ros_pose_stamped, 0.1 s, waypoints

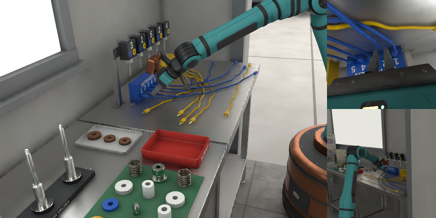R 783 557 833, 65 11 -75, -16 99 0, 13. Camera 91 1572 1349, 49 -76 -44, -85 -52 -6
pose: {position: {x: 0.7835, y: 0.5572, z: 0.8334}, orientation: {x: -0.075, y: 0.932, z: 0.029, w: 0.353}}
gripper: {position: 0.0130}

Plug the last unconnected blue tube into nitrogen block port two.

pose: {position: {x: 0.8029, y: 0.5596, z: 0.8324}, orientation: {x: -0.074, y: 0.931, z: 0.030, w: 0.357}}
gripper: {position: 0.0000}
